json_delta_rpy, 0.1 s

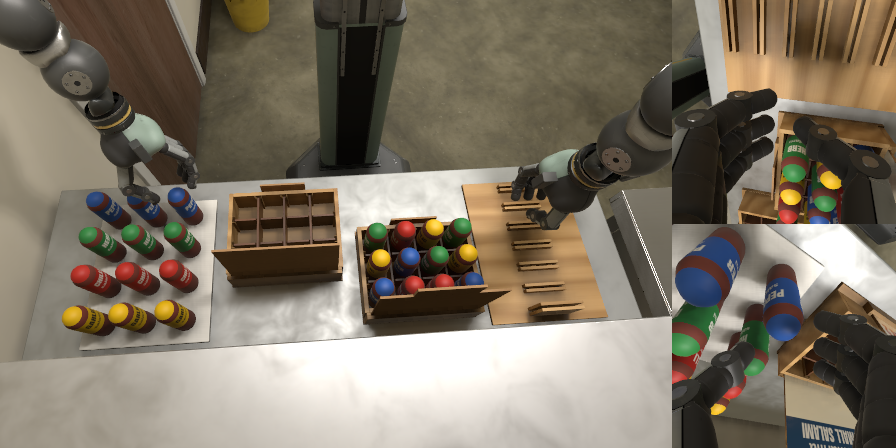R 408 -407 152, 23 17 -96, -59 81 1, 48, tips 0 -34 145, 23 32 146, 0 32 146, -23 32 146. L 500 229 172, -15 0 -99, 99 -2 -15, 15, tips 0 17 145, 23 -15 146, 0 -15 146, -23 -15 146. Base. Camera 767 -141 769, -39 4 -92, 8 100 1

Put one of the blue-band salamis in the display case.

{"right": {"position": {"x": -0.2, "y": -0.2, "z": -9.8}}}
